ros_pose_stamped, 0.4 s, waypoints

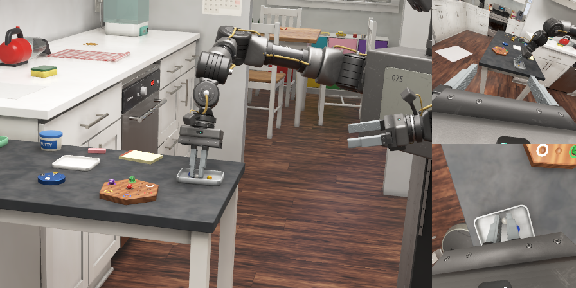R 633 -321 847, 28 20 -94, 58 -82 0, 12. L 507 74 1021, 58 -79 -22, -80 -60 4, 110. Camera 1852 1031 1426, -66 -70 -26, -73 68 5
right_pose: {position: {x: 0.6335, y: -0.3215, z: 0.8469}, orientation: {x: -0.939, y: -0.297, z: -0.165, w: 0.052}}
right_gripper: {position: 0.0124}
left_pose: {position: {x: 0.5069, y: 0.0742, z: 1.0205}, orientation: {x: 0.705, y: -0.339, z: 0.549, w: 0.294}}
left_gripper: {position: 0.1100}

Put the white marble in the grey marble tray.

right_pose: {position: {x: 0.6331, y: -0.3224, z: 0.8447}, orientation: {x: -0.939, y: -0.297, z: -0.165, w: 0.052}}
right_gripper: {position: 0.0274}
left_pose: {position: {x: 0.5070, y: 0.0743, z: 1.0204}, orientation: {x: 0.705, y: -0.339, z: 0.549, w: 0.294}}
